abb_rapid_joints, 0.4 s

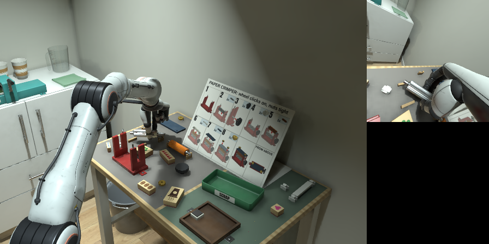R joints -20 48 65 2 35 -25, 811 317 54, 0 0 -100, 88 48 1, 25, tips 22 42 176, 34 89 177, 10 89 178, -14 58 83, -30 58 76. Torso joints 445. Base. Camera -246 -558 831, 73 49 -47, 55 -83 0
MoveAbsJ [-19.9,48.1,65.3,2.0,34.7,-25.5], vmax, fine, tool0;
g_MoveTo 25.2;
Set_thumb [21.6,42.4,176.1];
Set_index [33.8,88.8,177.4];
Set_middle [9.8,88.8,177.7];
Set_ring [-13.9,57.7,83.3];
Set_little [-30.4,57.7,75.6];
Set_torso [445.2];
Set_base [0.0,0.0,0.0];

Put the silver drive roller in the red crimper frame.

MoveAbsJ [-22.0,49.2,61.5,-15.2,37.7,-0.9], vmax, fine, tool0;
g_MoveTo 10.2;
Set_thumb [24.6,76.5,163.6];
Set_index [31.3,72.2,171.6];
Set_middle [8.1,70.8,170.0];
Set_ring [-14.4,59.3,80.6];
Set_little [-30.3,58.6,73.1];
Set_base [0.0,-0.2,0.0];
